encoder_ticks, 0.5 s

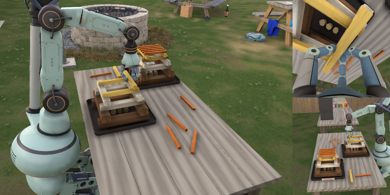R joints 17 -11 108 4 71 -4, 347 -91 203, 0 0 -100, 97 -24 0, 14, tips 0 -22 146, 6 9 141, -6 9 141. Torso joints 80. Base. Camera -229 -1050 763, 49 70 -52, 82 -57 2
2243,1920,3279,2095,2852,2002,14,0,-22,146,6,9,141,-6,9,141,80,0,0,2048

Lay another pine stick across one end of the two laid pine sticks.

2242,1924,3289,2095,2838,2002,18,0,-26,146,9,11,141,-9,11,141,80,0,0,2048
